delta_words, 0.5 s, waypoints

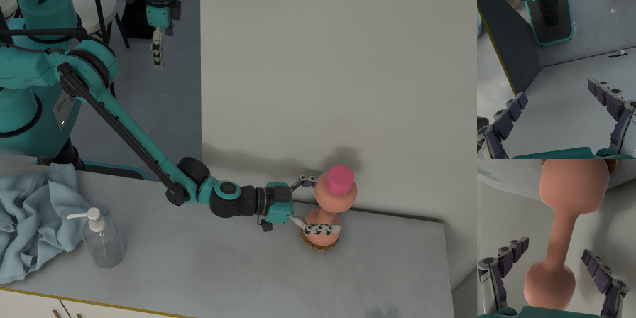R 275 1023 623, 99 13 4, -4 0 100, 106. L -144 919 1012, 0 100 0, 12 0 99, 116. Camera 1156, 4 81 59, 100 -5 0

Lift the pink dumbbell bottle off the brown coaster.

R right 2 up 63 tipright 1 L right 0 tipaway 0
